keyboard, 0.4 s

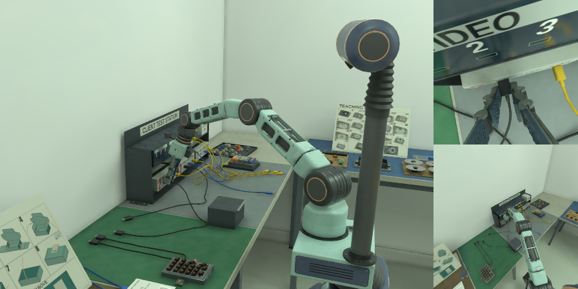R -190 642 1739, -33 94 11, 32 0 95, 20. Base. Camera 1536, 0 27 96, 100 -2 0

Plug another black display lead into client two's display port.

> d14 f1 s4 x20
